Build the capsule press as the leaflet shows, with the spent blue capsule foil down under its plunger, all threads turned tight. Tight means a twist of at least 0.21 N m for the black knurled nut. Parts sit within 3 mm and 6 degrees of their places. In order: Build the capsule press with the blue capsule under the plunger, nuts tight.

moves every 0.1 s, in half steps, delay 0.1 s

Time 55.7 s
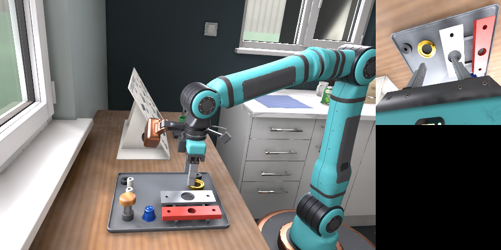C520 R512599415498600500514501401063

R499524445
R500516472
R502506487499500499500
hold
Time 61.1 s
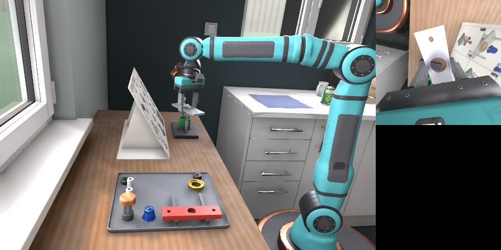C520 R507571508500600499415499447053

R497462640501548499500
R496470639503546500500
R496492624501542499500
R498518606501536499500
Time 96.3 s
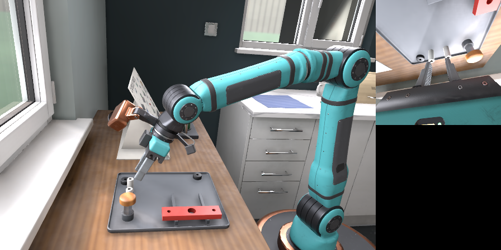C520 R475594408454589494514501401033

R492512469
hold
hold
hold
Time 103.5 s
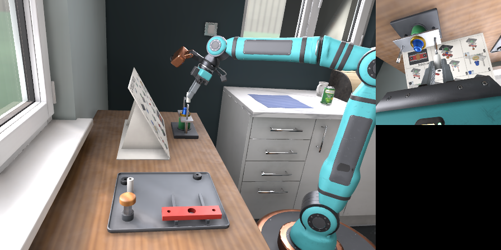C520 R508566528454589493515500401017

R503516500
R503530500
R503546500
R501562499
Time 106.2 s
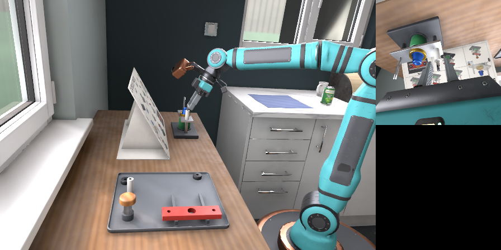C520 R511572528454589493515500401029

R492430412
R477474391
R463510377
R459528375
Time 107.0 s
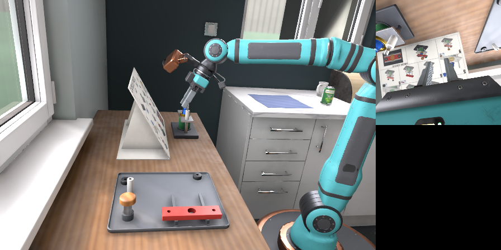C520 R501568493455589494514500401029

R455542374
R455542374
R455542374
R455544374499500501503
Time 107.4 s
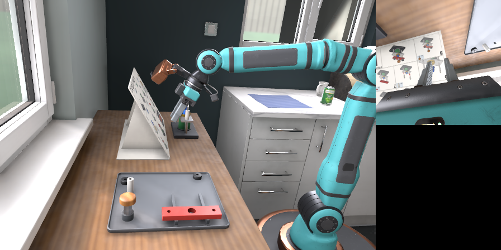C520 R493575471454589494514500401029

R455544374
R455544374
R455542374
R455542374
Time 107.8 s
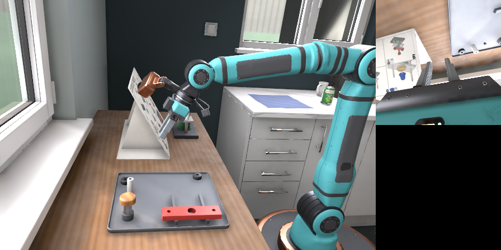C520 R484584448454589494514501401032

R455542376
R456542378
R459540386
R463536399
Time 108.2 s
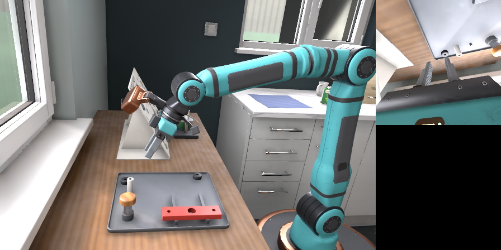C520 R477590430454589494514501401032

R471530425
R481524449
R489512474
R496506490
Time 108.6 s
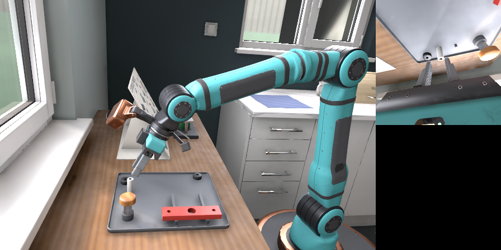C520 R472596417454589494514500401032

hold
hold
hold
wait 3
R501496504
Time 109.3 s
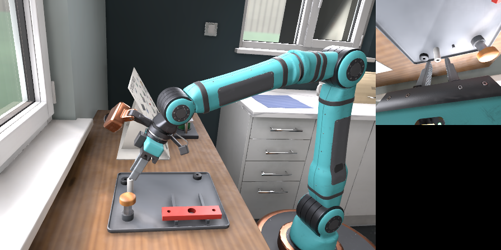C520 R472596416454589493514500401032

hold
hold
hold
hold
R500510500
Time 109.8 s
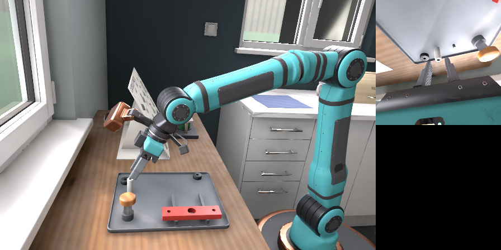C520 R471596417454589493514500401032

R497522500
R493534499
R492538500
R492534500
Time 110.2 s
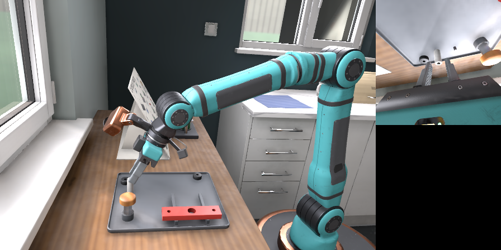C520 R470601416454589493514500401032

R494526500
R497514500
hold
R501500501
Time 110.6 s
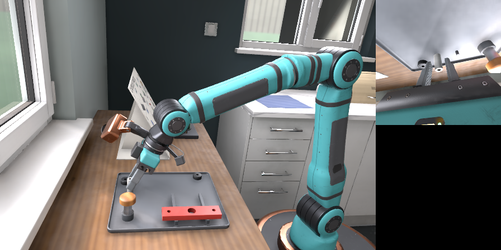C520 R469605416454589493514500401032

hold
hold
R501498501500500500468
hold
hold
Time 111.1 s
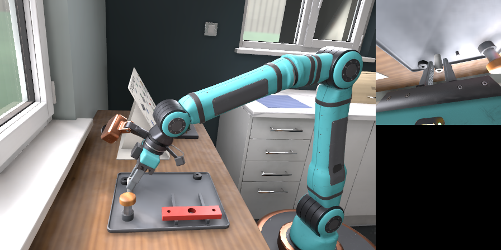C520 R469605416454589493514500401017

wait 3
R503478500
R503456500
R503420503
R503394506
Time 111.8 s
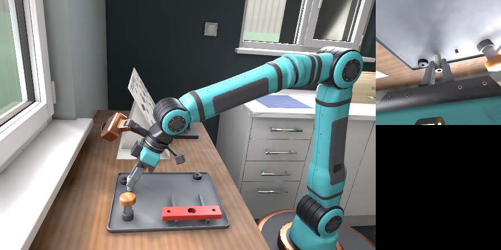C520 R470599416454589493514500401017

R503374511
R505368517
R510368533
R514376551
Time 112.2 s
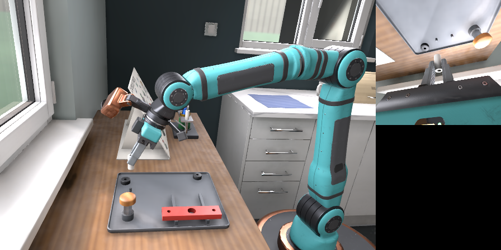C520 R470581418454589493514500401017

R519398577500500500500
R524426599
R530456619
R533478628
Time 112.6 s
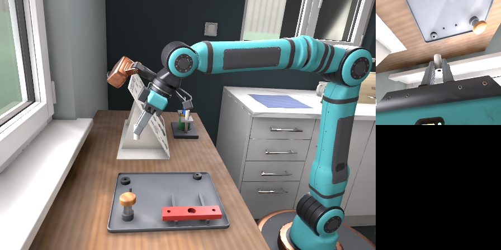C520 R474564434454589493515500401017

R534492632
R533496633
R534498635
R533498633
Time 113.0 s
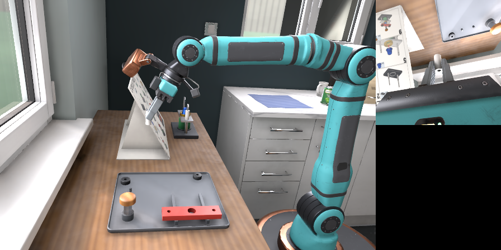C520 R478564453454589493515499401017

R535498633
R534498635
R534500632
R534498632
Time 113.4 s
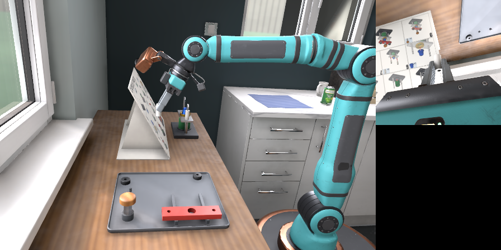C520 R484564476454589493515499401017

R534498632
R534500635
R534500635
R534498635
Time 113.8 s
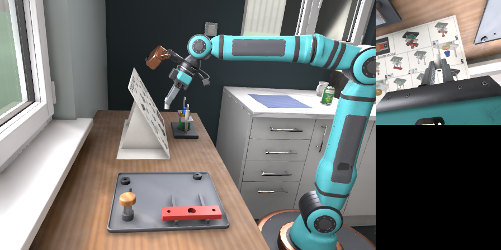C520 R489564498454589493515499401017

R534498632
R534498632
R534500632
R534498632
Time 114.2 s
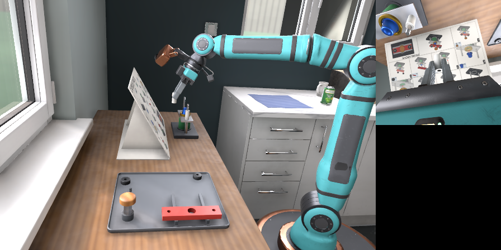C520 R495564524454588493515499401017

R534498632
R533498630
R531500621
R529502606
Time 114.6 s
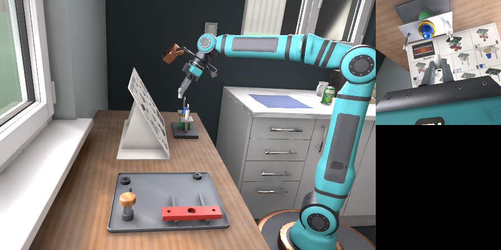C520 R500564543454588493515499401017

R522506579
R514506554
R508504528
hold
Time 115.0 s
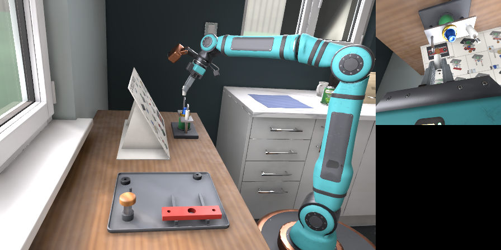C520 R503565557454589493515500401017

hold
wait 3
R503498497
R503498494
hold
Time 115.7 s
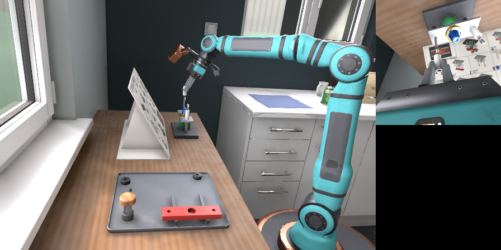C520 R503566557454589493514500401017

hold
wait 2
R503502497
R503508497
R501512499
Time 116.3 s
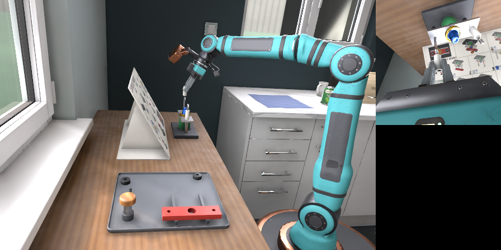C520 R503566557454589493514500401017

R503516500
R503530500
R504546499
R503560497
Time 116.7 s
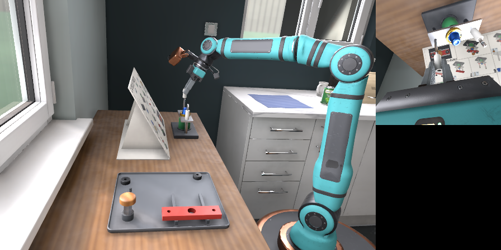C520 R504570557454589493514500401017

R501564499
R503560497
R501550499
R503536497
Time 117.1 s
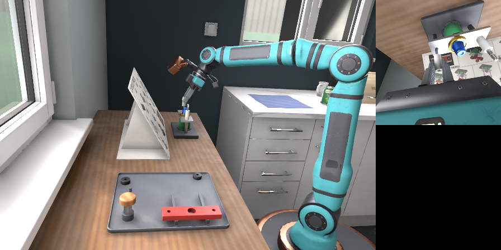C520 R504581557454589493514500401017

R501522499
hold
R501502499
hold
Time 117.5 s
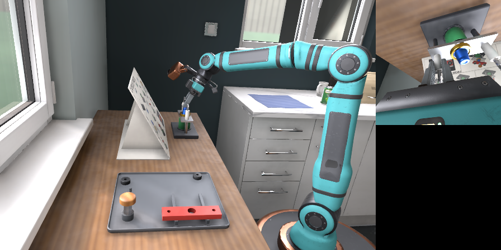C520 R503585557454589493514500401017

hold
R503498497500500500512
hold
hold
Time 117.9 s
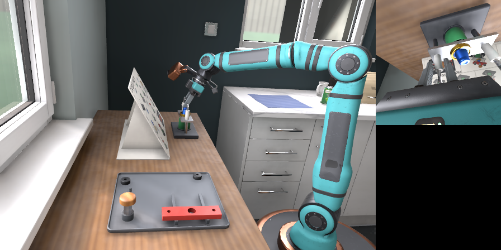C520 R503586557454589493514500401029

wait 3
R506478500
R511456500
R520422500
R528396497
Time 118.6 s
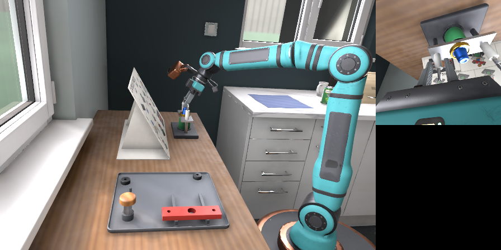C520 R504581557454589493514500401029

R533376490
R536370479501500499500
R536380454501500496500
R533402428501498493500
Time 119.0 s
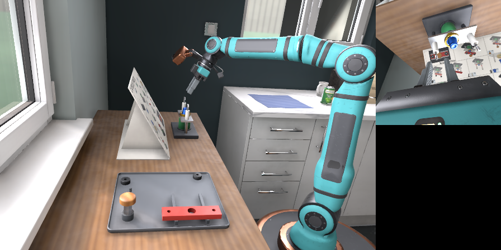C520 R509562555455589494514500401029

R525444400500498492500
R515486381502500490500
R508518369500500489500
R506532366500500489503
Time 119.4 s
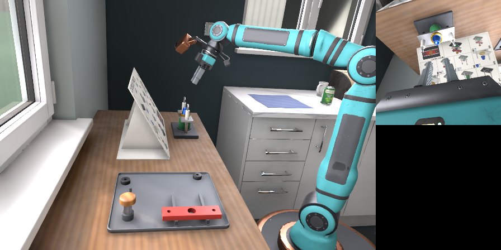C520 R513554539459591494515500401029

R506538366502500490500
R504540367502500490500
R504540367502500490500
R504538367500500489503
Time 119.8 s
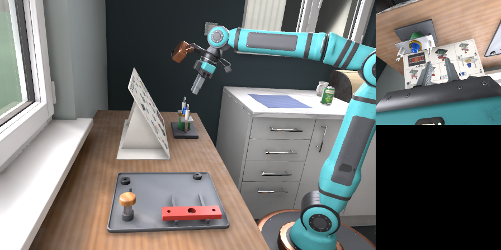C520 R513560516465594495515501401032

R504540367500500489500
R503540366500498489500
R503540366500498492500
R503540366500500492503
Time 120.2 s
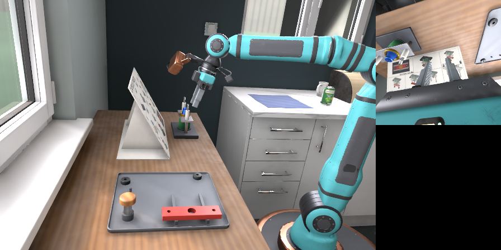C520 R513568491472596496515501401035

R506540366500500489500
R504540367500500489500
R504540367500500489500
R504540367499500490504
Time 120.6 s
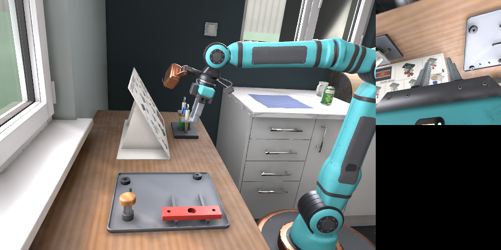C520 R513574472477597497515501401038

R503540366499500490500
R503540366500500489500
R503540366500500489500
R501540367500500489503
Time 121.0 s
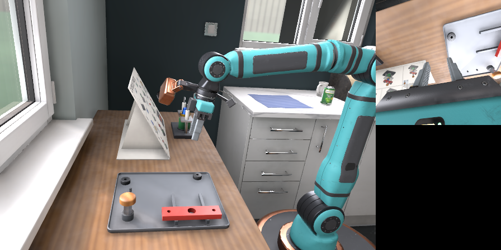C520 R514582446484599499514501401042

R503540368500498489500
R504540367500498489500
R504540367500500489500
R503540366499500490505
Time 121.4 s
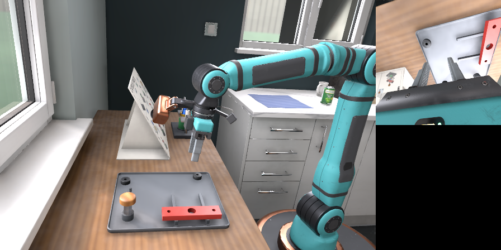C520 R514588427490599500515501401045

R501540367499500490500
R501542370500500489500
R501540378500500489500
R501536393499500490500
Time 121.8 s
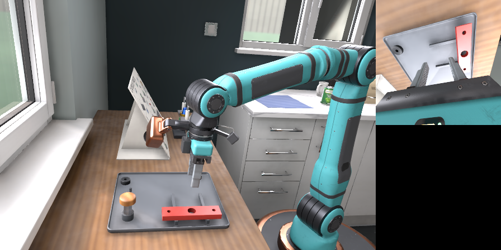C520 R514596402496600501515501401050

R502530419499500493500
R502524448
R502514473
R502506490499500499500
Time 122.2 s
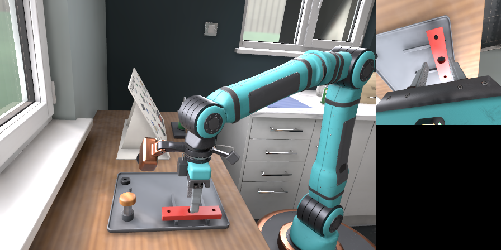C520 R514601391499600501515501401050

hold
hold
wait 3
R501496504
R500496506
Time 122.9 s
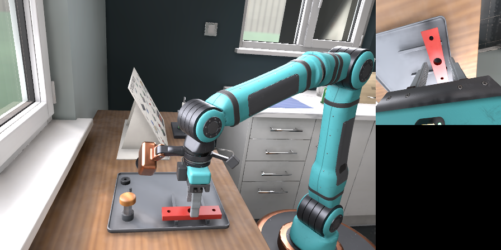C520 R514601390500600500515500401050

hold
hold
hold
R501514501
R501528501
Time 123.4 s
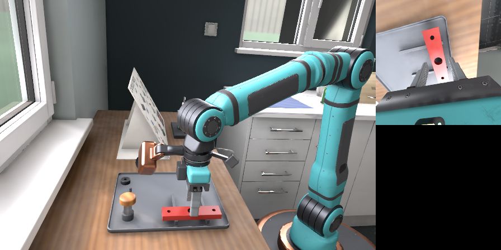C520 R514602391500600500515500401050

R501536501
R501530501
R503518503
R503508503
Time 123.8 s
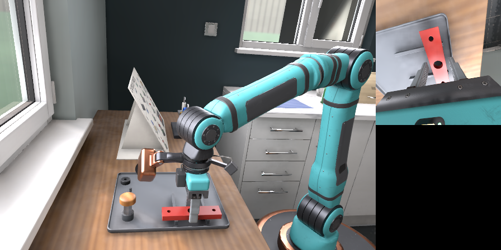C520 R514607391500600500515500401050

hold
hold
hold
R501498501500500500460
R501498501500500500460
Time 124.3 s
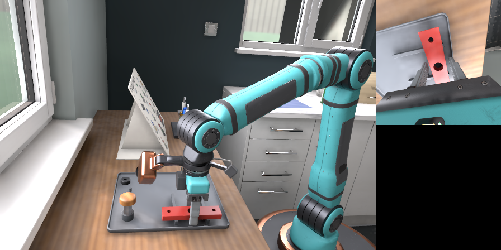C520 R514608391500600500515500401050

R501498501500500500460
R501496501500500500490
R501496501500500500490
R501496501500500500490
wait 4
R500482508499502501500
R500466520499506501500
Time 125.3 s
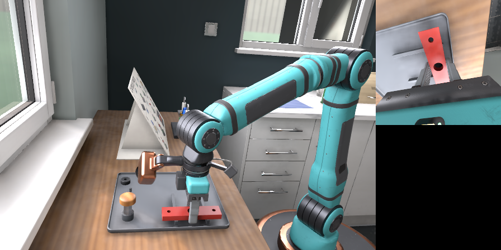C520 R514608391500600500515500401035

R498452552500514500500
R496448585500524500500
R495450612500532500500
R494454626500536500500
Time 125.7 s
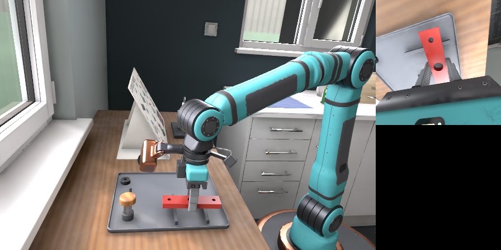C520 R513601400500600500505500400035

R497458632500538500500
R496460633503540500500
R494460634503540500500
R493460633503540500500
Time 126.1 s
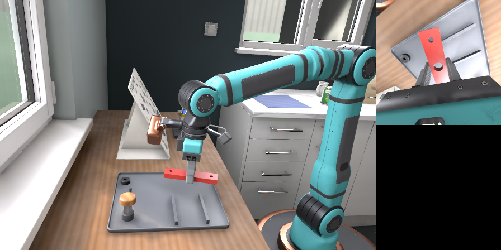C520 R512594424500600499480499402035

R494460634501538501500
R494462634501538501500
R494462634501538499500
R493462633501538499500
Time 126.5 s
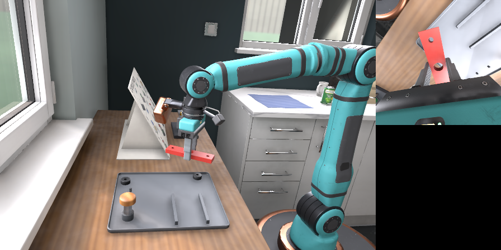C520 R511587447500600499459499409035

R493460633501540499500
R494460634503540500500
R496460633503540500500
R496460633503538500500
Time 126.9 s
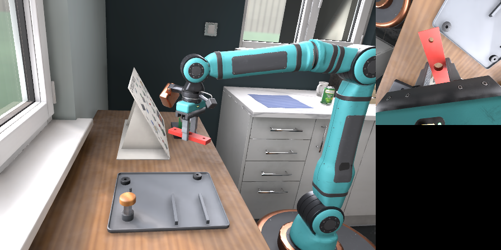C520 R510582466500600499441499419035

R494460631503538500500
R493460633501538501500
R493462633503540500500
R494460634501540499500
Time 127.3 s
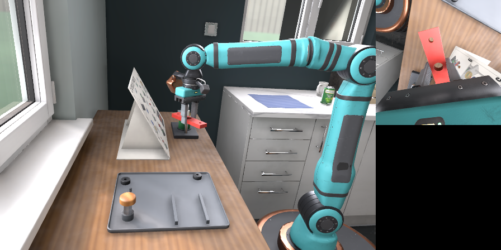C520 R509576488500600499424499435035

R494460634501540499500
R493460633501538499500
R494462631503538500500
R494462631503538500500
